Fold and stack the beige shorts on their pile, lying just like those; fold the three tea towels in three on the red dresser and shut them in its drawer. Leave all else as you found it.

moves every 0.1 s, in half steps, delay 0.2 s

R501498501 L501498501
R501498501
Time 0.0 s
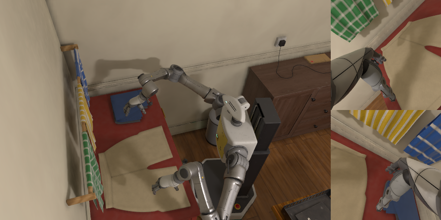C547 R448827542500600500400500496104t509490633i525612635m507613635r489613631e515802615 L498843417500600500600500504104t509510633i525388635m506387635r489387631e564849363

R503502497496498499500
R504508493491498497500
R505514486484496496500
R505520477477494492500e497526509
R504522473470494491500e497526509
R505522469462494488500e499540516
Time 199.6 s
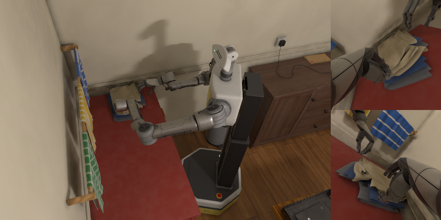C547 R457857623450586494414449491061t512512634i525590635m507590635r489590631e585848654 L417858577496599512533513407000t517457635i525443636m506443636r489443632e473793474

L503498497t502477490i497514494
Lt501488496i497509497m500503500
Lt500499499i498503499m501499501
R500498494501498501500 L501498493t500501500i499503499e499494501 B500500498
R500498489 L503498486500498500500t500501499i500503499m500499500 B501500496
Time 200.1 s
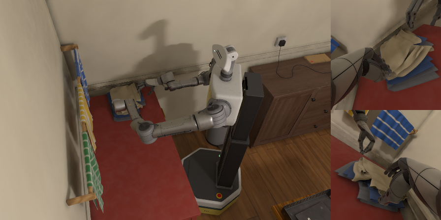C547 R456858623450587494414450492074t511506634i525596636m507596635r489596631e584848654 L414858578495599513534514407000t518451633i526444636m506447634r489445632e473793476

R497498483500498500500 L504498479t500499499 B502500493
R494498477500496500500 L502500472500496500500 B503499491
R492498473500494500500 L501498465500494500500 B504499488
R494498469500494500500 L503498459500494500500 B504500486
R491498463500494500500 L503498453500494500500 B505500484
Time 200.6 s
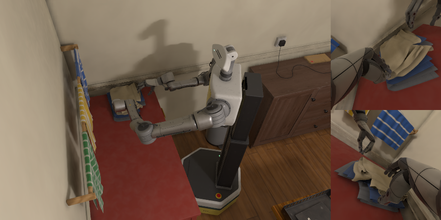C547 R456858623450586495414450491074t511506634i525596636m507596635r489596631e584848654 L414858577495599513534514407000t518454633i526444636m506447634r489445632e471792475

R491496458500492500500 L503498448500492500500 B505499482
R489498456500490500500e472498501 L503498445501492499500 B506499480
R488498455500490500500e470500499 L503500442501492499500t500497499 B506500478
R488498452500492500500e470502494 L503498439500492500500 B506500477
R488496449500492500500e471504489 L504500435500490500500 B507499477
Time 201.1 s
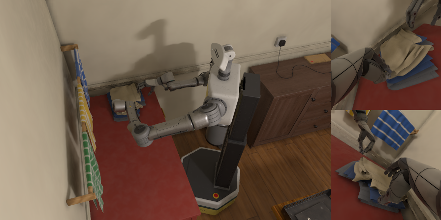C547 R456858623450587495414450491074t511506634i525596636m507596635r489596631e584849654 L414858577495599513534514407000t518454633i526444636m506447634r489445632e466793471

R489496448500490500500e471504489 L504498435500490500500 B507499477
R488498452500490500500 L503500436499492499500 B507499477
R489498454500490500500 L503498439499492499500 B506499477
R489498454500490500500 L503498442500492500500i499503499 B506499478
R489498456500492500500 L504500443500492500500 B506500479
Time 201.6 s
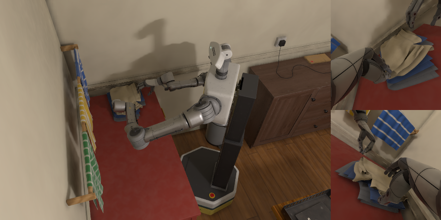C547 R456857622450587495414450491074t511506634i525596636m507596635r489596631e583850653 L414858577495599513534514407000t518454633i526444636m506447634r489445632e461794467

R489498459500492500500 L503498448500492500500 B506500480
R491500461499492501500 L502500452500492500500e511494463 B505499482
R492498468499494501500 L502498458500494500500 B505499484
R495498473500494500500 L505498463500496500500 B504500486
R495498476 L504498470500496500500 B503500488
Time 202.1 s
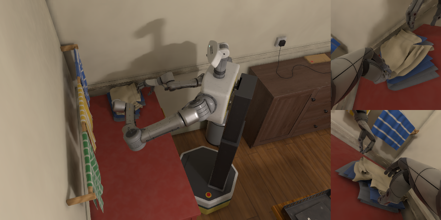C547 R456858622450587495414450491074t511506634i525596636m507596635r489596631e584851652 L414858577495599513534515407000t518454633i526444636m506447634r489445632e456794466

R497498480500496500500 L501500476500496500500 B503500491
R498498487 L501498484 B502500494
R498498496 L501498493
hold
hold
